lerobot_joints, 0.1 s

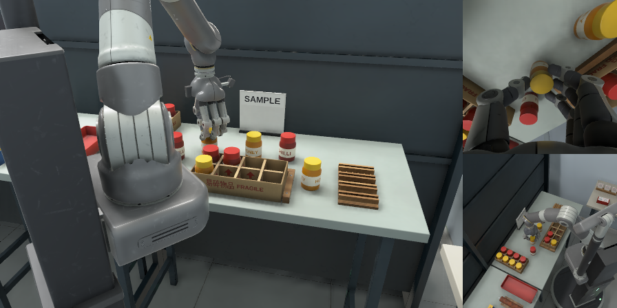R joints -70 30 -29 112 4 52 111, 404 353 85, 0 -3 -100, -6 -100 3, 39, tips 0 -29 175, 30 23 176, 0 34 178, -30 23 176. Torso joints 766. Camera -133 -603 591, 48 74 -48, 83 -55 -1
{"j1.pos": -70.5, "j2.pos": 29.8, "j3.pos": -29.2, "j4.pos": 111.6, "j5.pos": 4.5, "j6.pos": 52.3, "j7.pos": 110.6, "grip.pos": 26, "thumb_x.pos": 0.0, "thumb_y.pos": -28.8, "thumb_z.pos": 174.7, "index_x.pos": 30.3, "index_y.pos": 23.0, "index_z.pos": 176.4, "middle_x.pos": 0.0, "middle_y.pos": 33.9, "middle_z.pos": 178.0, "ring_x.pos": -30.3, "ring_y.pos": 22.5, "ring_z.pos": 176.5, "t1.pos": 765.7}

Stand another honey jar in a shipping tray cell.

{"j1.pos": -70.9, "j2.pos": 28.8, "j3.pos": -29.6, "j4.pos": 111.6, "j5.pos": 3.5, "j6.pos": 53.4, "j7.pos": 110.7, "grip.pos": 16, "thumb_x.pos": 0.0, "thumb_y.pos": -17.8, "thumb_z.pos": 171.7, "index_x.pos": 30.3, "index_y.pos": 21.0, "index_z.pos": 175.4, "middle_x.pos": 0.0, "middle_y.pos": 18.9, "middle_z.pos": 175.0, "ring_x.pos": -30.3, "ring_y.pos": 21.7, "ring_z.pos": 176.6, "t1.pos": 765.6}
